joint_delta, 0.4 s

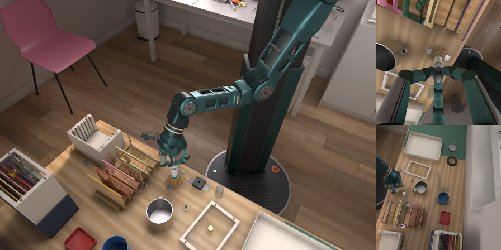R joints 69 18 81 19 -65 151, 275 -421 139, 0 2 -100, -74 68 1, 15, tips 0 -15 151, 14 8 151, -14 8 151. Torso joints 821. Base. Camera 815 -384 959, -65 2 -76, 3 100 0

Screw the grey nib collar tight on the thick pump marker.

R481489515412534640486t500518490i477487485m523487485 B500500500
